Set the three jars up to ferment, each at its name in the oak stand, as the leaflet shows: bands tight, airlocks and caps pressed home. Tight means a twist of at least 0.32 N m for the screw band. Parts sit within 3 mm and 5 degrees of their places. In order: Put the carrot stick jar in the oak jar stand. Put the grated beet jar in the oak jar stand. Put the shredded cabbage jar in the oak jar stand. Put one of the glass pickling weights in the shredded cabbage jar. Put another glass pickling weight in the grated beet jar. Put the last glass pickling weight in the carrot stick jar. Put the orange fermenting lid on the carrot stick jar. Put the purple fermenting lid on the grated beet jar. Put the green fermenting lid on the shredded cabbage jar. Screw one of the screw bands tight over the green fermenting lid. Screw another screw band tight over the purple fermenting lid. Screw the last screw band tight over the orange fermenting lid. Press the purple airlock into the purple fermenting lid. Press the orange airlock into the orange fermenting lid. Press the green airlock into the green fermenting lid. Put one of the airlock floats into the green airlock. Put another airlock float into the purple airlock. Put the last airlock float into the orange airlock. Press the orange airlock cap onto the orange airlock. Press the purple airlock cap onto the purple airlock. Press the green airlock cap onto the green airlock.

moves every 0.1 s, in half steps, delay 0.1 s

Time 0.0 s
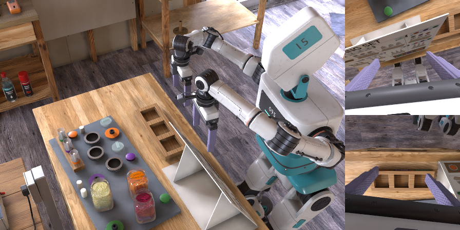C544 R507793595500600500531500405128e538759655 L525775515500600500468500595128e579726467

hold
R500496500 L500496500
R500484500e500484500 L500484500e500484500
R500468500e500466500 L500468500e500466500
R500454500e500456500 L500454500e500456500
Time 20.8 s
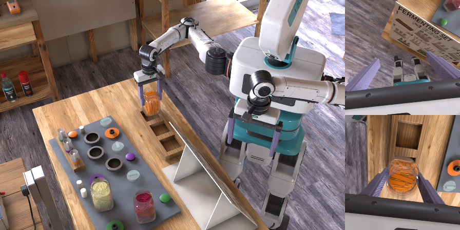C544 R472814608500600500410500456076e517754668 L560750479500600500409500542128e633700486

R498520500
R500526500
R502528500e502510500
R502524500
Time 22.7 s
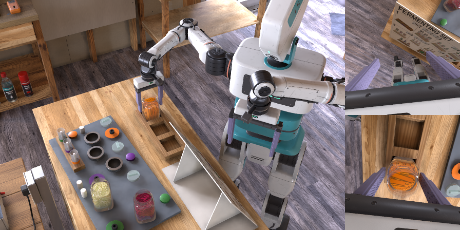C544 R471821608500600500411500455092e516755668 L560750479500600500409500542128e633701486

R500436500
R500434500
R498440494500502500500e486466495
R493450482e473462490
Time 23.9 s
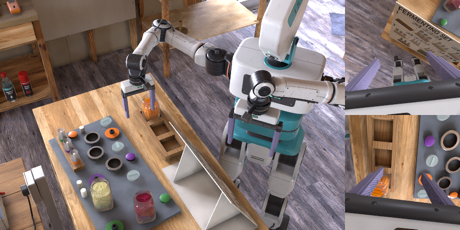C544 R461801574501600501408501460104e485744647 L560750479500600500409500542128e633701486

R484502393498504502500
R486502393498504502500
R490502393
R494502393498504502500
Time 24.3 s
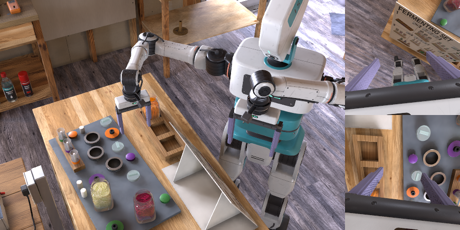C544 R458802551500600501407501463104e471747626 L560750479500600500409500542128e633701486

R498502394
R502502392500504500500e482510399
R504502392498504502500e490504399
R506502392498504502500e498502400
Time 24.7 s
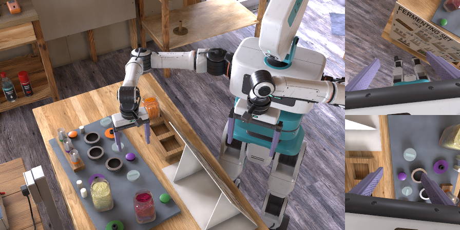C544 R458802527501600501406501466104e465750603 L560750479500600500409500542128e633700486

R510502394500504502500
R514500395500504502500
R518502395498504502500
R522502395
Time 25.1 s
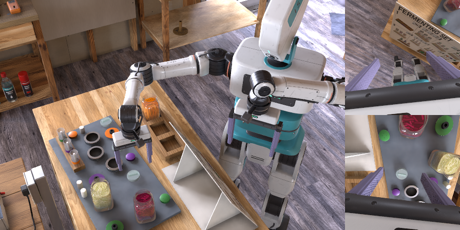C544 R461803504501600501405501469104e466751579 L560750479500600500409500542128e633701486

R524502395498504502500
R526500395498504502500
R525500409
R518500435498502502500
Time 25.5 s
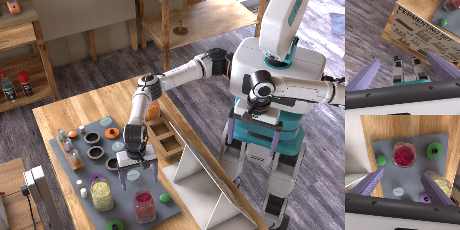C544 R467803481501600501404501472104e475750556 L560750479500600500409500542128e633700486

R508500462
R501500484
hold
hold
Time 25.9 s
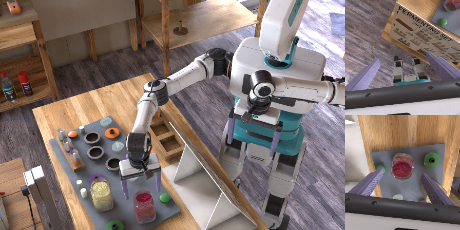C544 R469803474500600501404500473104e482748547 L560750479500600500409500542128e633701486

hold
hold
R502506498
R504516496
R504538496
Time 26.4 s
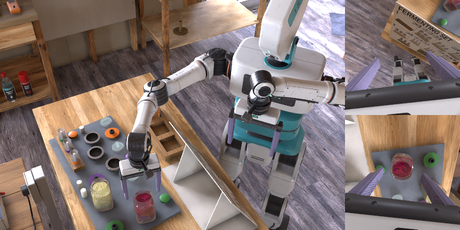C544 R469804474500600500404500473104e481748547 L560750479500600500409500542128e633701486

R502558498
R500566500500502500500
R500564500
R500548500
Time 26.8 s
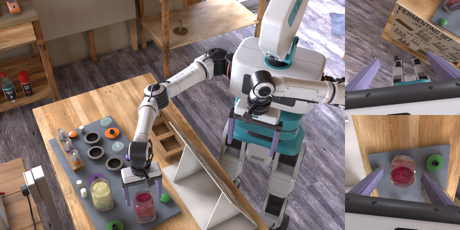C544 R470815473500600500404500473104e482754547 L560750479500600500409500542128e633701486

R500530500
R500514500
hold
hold
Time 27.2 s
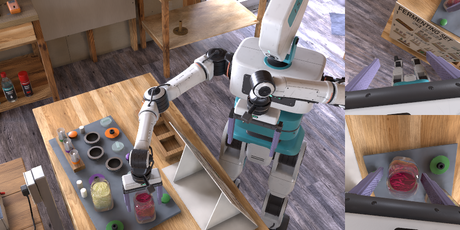C544 R470823473500600500404500473104e482757547 L560750479500600500409500542128e633701486

R500498500500500500460
R500500500500500500460
R500500500500500500460
R500500500500500500460
R500500500500500500460
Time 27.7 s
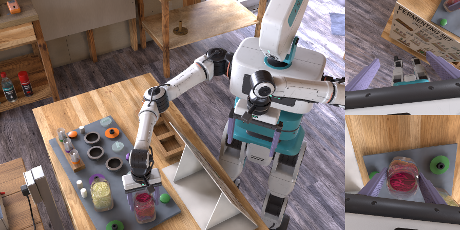C544 R469822473500600500404500473076e482757547 L560750479500600500409500542128e633701486

R500500500500500500490
R500498500500500500490
R500492500500500500490
R500484500
R500476498
R502474498
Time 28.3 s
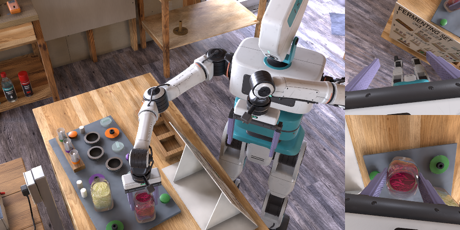C544 R469821473500600501404500473076e482757547 L560750479500600500409500542128e633701486

R502478500
hold
hold
hold
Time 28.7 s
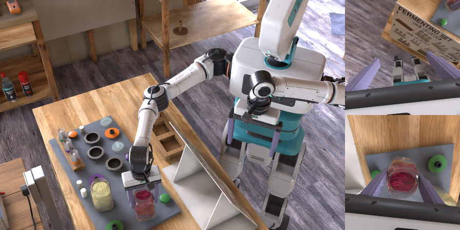C544 R469818473500600500404500473076e481755547 L560750479500600500409500542128e633701486

R499490520
R496482542500498500500
R488474571500496500500
R486468593500496498500
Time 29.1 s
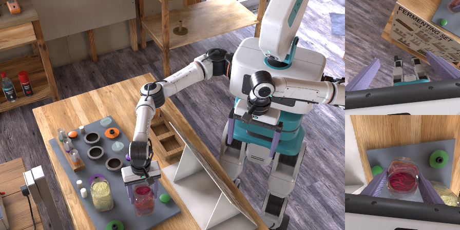C544 R469817479499600500404499472076e478755552 L560750479500600500409500542128e633701486

R486468605500496498500
R488470607500494498500
R486478607502494500500
R486488607502494498500
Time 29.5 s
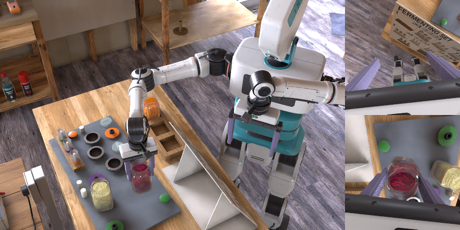C544 R465811502500600499405499468076e468754574 L560750479500600500409500542128e633701486

R485494609502496498500
R487496609502496498500
R495496610502494500500
R501494610500494500500
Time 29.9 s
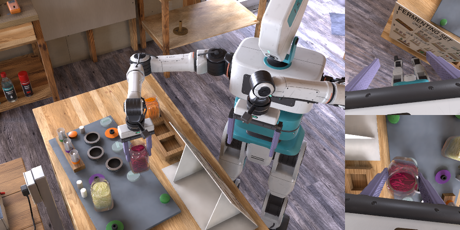C544 R462811526500600500406500465076e465753597 L560750479500600500409500542128e633701486

R505496611502496500500
R508500609502496498500
R514502607502494498500
R522500605
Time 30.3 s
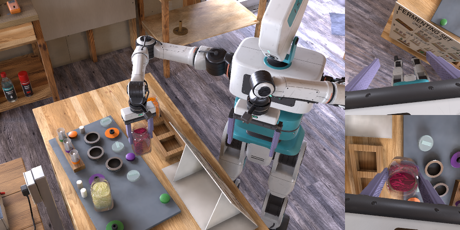C544 R464811550500600500408500461076e470748622 L560750479500600500409500542128e633701486

R540500601500496500500e557476594
R555500593500494500500
R563500588502494498500
R561500584502496498500
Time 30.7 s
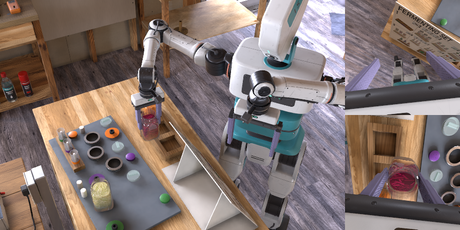C544 R473812571499600499410499457076e482742644 L560750479500600500409500542128e633701486

R550500567502496498500
R533498544e548492541
R517498521e521504517
R504496506e506500504
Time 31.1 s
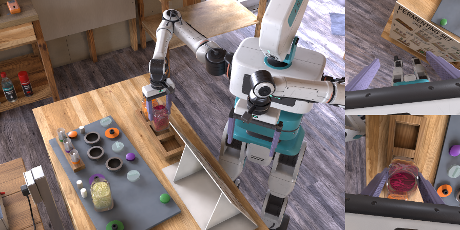C544 R483813584500600500410500455076e497738657 L560750479500600500409500542128e633701486

hold
hold
R500504502
R500514502
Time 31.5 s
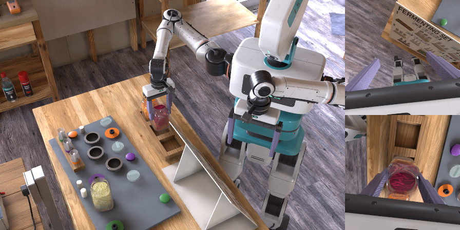C544 R483813584500600500410500455076e497738657 L560750479500600500409500542128e633701486

R500518502
R500520500
R500524498
R500528500
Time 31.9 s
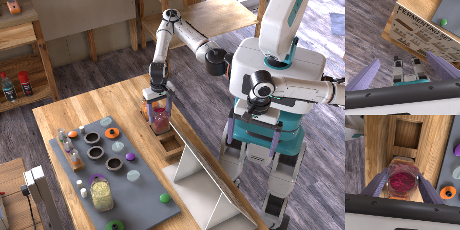C544 R483818584500600500410500455076e497737657 L560750479500600500409500542128e633701486

R500522500
R500512500
R502504500e500506502
hold
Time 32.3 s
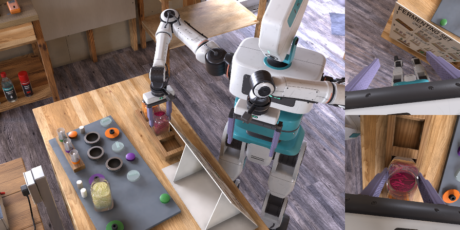C544 R483823584500600500410500455076e496737656 L560750479500600500409500542128e633701486

hold
hold
R500502500500500500516
hold
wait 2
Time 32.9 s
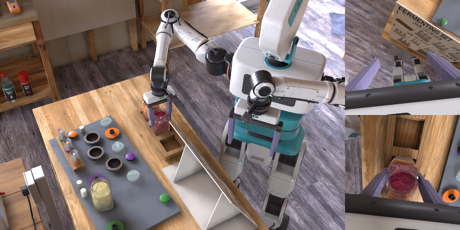C544 R483823584500600500410500455076e496738656 L560750479500600500409500542128e633701486

hold
hold
hold
R500490500
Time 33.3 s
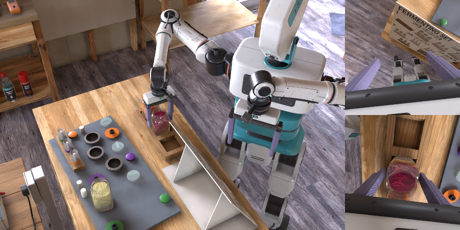C544 R483823584500600500410500455092e496738656 L560750479500600500409500542128e633701486

R500478500
R500458500
R500440500
R500434500
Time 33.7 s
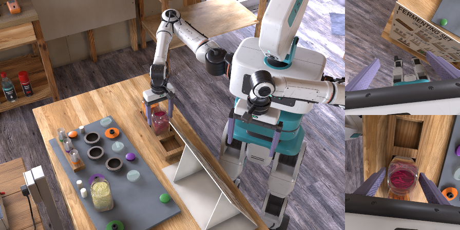C544 R483818584500600500410500455092e497737657 L560750479500600500409500542128e633701486

R500436498e502510504
R495444488498500498500
R486456473496502498500
R473476452494506496500
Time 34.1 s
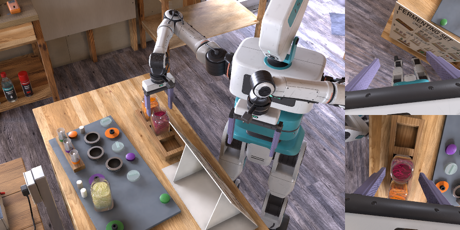C544 R482804583500600499410500455092e497739657 L560750479500600500409500542128e633701486

R464490432492506496512
R455498417492506496500
R449500409492506498500
R450500405492506498500
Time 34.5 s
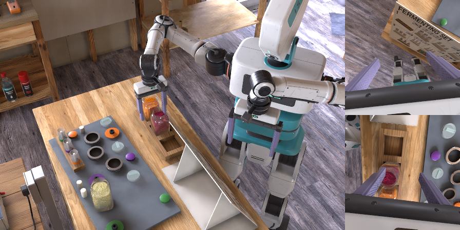C544 R475801569503600494409501459092e485740647 L560750479500600500409500542128e633701486

R448500405490506497500
R447500407490506499500
R447498407490508499500
R448498405490508499500
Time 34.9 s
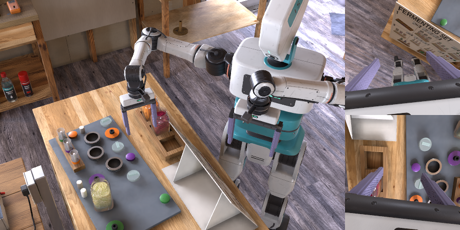C544 R464801549506599488407501463104e473745630 L560750479500600500409500542128e633701486

R446500405490506499500
R446500405490506499500e475516418
R446498405490506499500
R446496405490506499500
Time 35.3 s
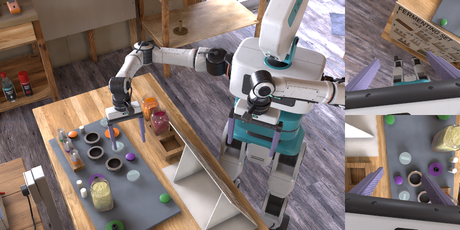C544 R452801528508598482405501468104e467750611 L560750479500600500409500542128e633701486

R445500407490508499500
R446500405488508501500
R444502404488508501500
R443506406490506501500
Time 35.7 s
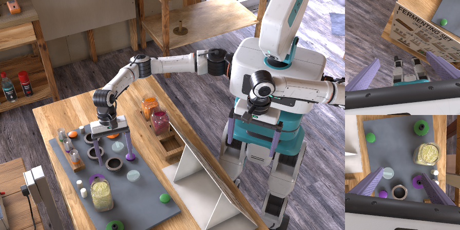C544 R441801507509596474404502473104e465753591 L560750479500600500409500542128e633701486

R447510411490506501500
R458512429492506502500
R469508452
R481504479498502504500
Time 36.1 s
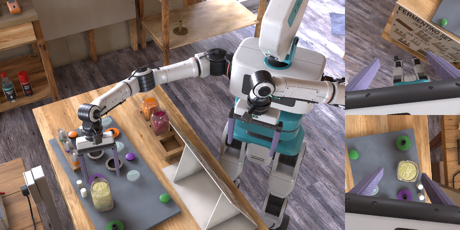C544 R431803488510594468403502477104e469752569 L560750479500600500409500542128e633701486

R490500493498502504500
hold
hold
hold
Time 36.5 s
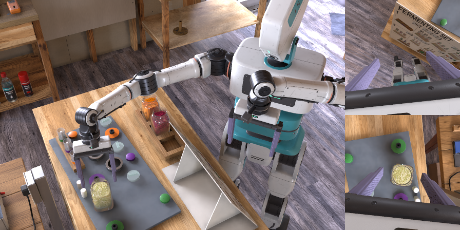C544 R429803485508594467402500478104e471751565 L560750479500600500409500542128e633701486

hold
R500520500
R498544500500502500500
R498566500
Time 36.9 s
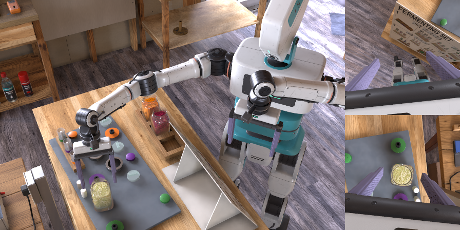C544 R429807486507594467402500478104e470752566 L560750479500600500409500542128e633701486

R500576500500502500500
R500564500500502500500
R500542500
R500520500
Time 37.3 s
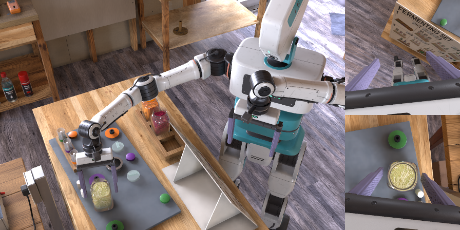C544 R428821485507594467402500480104e471758566 L560750479500600500409500542128e633701486

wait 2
R500500500500500500460
R500500500500500500460
R500500500500500500460
hold
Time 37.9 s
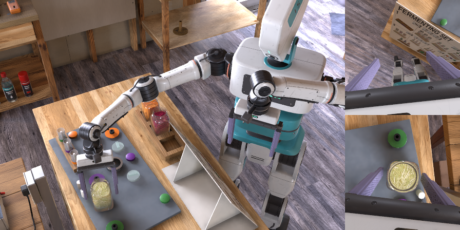C544 R429822485507594467402500480104e471760566 L560750479500600500409500542128e633701486

R500500500500500500460
R498500500500500500490
R498498500500500500490
R500492500500500500490
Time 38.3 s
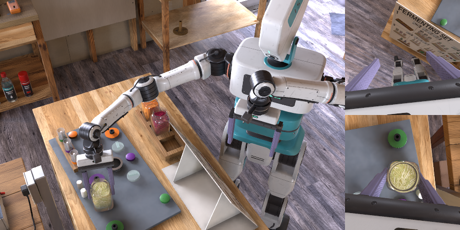C544 R429822485507594467402500480076e471760566 L560750479500600500409500542128e633701486

R500484500
R500476500
R500474498
R500478500
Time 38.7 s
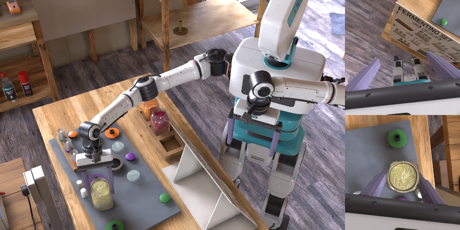C544 R428821486507594467402500480076e471759566 L560750479500600500409500542128e633701486

hold
hold
hold
R513488513
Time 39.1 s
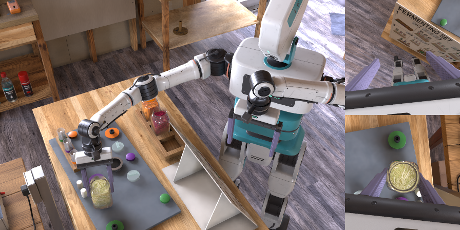C544 R428819486507594467402500480076e471758566 L560750479500600500409500542128e633701486

R526478528498498500500
R543468551498494500500
R558462566500492500500
R568466576500492498500
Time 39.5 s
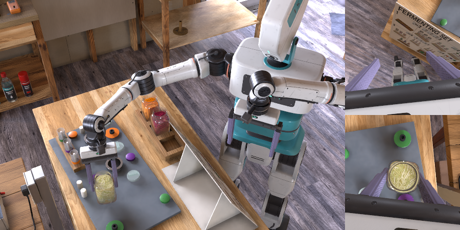C544 R433815491507594466402499478076e467758578 L560750479500600500409500542128e633701486

R571474578500492498500
R571486578500492498500
R571492578500492498500
R569494578500492498500
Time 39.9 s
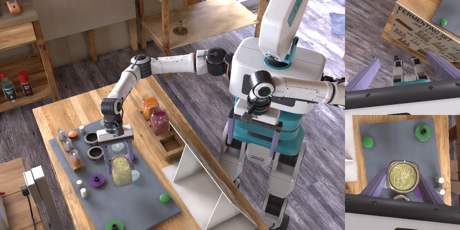C544 R448811508508594467404499473076e465756601 L560750479500600500409500542128e633701486

R569494580500492498500
R571496580502492498500
R571496580502492498500
R571496578500490498500
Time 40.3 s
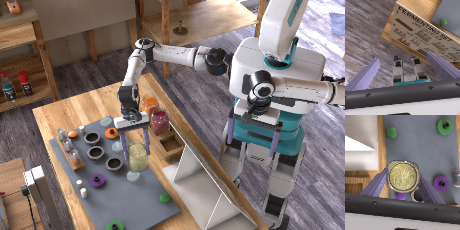C544 R464811525510594467406499467076e469749621 L560750479500600500409500542128e633701486

R569498578500492498500e540462572
R569500578500492498500
R569500578500492498500
R569502580502492500500
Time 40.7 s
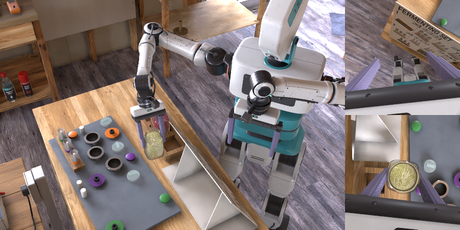C544 R479811542513594468408499461076e478740638 L560750479500600500409500542128e633700486

R566504576502492500500
R551504559500494498500
R534502538500496498500e538488530
R517498519e517500511
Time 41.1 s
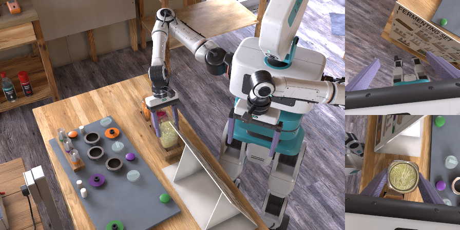C544 R493812558515594469410499457076e492732651 L560750479500600500409500542128e633701486

R506498506
hold
hold
R500504500
